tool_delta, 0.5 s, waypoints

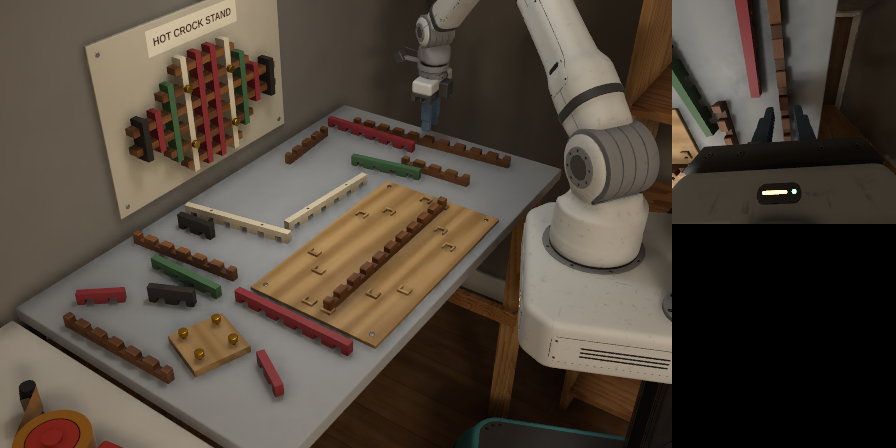R 204 810 1612, 0 100 1, 53 -1 85, 27. Base. Camera 1671, -1 56 83, 100 2 0

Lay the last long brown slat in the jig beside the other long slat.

R501500544500500500500 B500500500
